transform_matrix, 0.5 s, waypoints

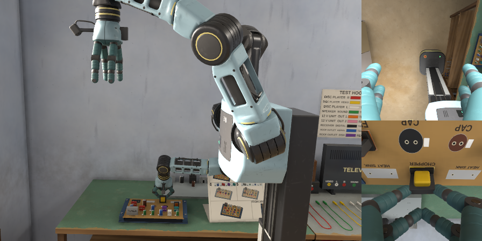R 316 -505 74, 1 -51 -86, 100 1 1, 28, tips 18 -21 129, 19 23 130, -19 5 125, -19 -5 125. L 458 185 680, 0 0 -100, 0 -100 0, 112, tips 19 66 131, 19 -66 131, -19 -66 131, -19 66 131. Base. Camera 308 956 702, -5 -98 -17, -100 4 3
right matrix: -0.004 1.000 0.011 0.316 0.860 0.009 -0.511 -0.505 -0.511 0.007 -0.860 0.074; gripper: 0.028; thumb: 0.018 -0.021 0.129; index: 0.019 0.023 0.130; middle: -0.019 0.005 0.125; ring: -0.019 -0.005 0.125
left matrix: 1.000 0.001 0.000 0.458 0.001 -1.000 -0.002 0.185 0.000 0.002 -1.000 0.680; gripper: 0.112; thumb: 0.019 0.066 0.131; index: 0.019 -0.066 0.131; middle: -0.019 -0.066 0.131; ring: -0.019 0.066 0.131
base: 0.000 0.000 0.000

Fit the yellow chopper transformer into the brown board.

right matrix: -0.011 1.000 0.002 0.316 0.858 0.010 -0.513 -0.505 -0.513 -0.003 -0.858 0.079; gripper: 0.040; thumb: 0.018 -0.029 0.130; index: 0.019 0.030 0.130; middle: -0.019 0.015 0.127; ring: -0.019 -0.016 0.127
left matrix: 1.000 0.001 -0.002 0.460 0.001 -1.000 0.001 0.181 -0.002 -0.001 -1.000 0.680
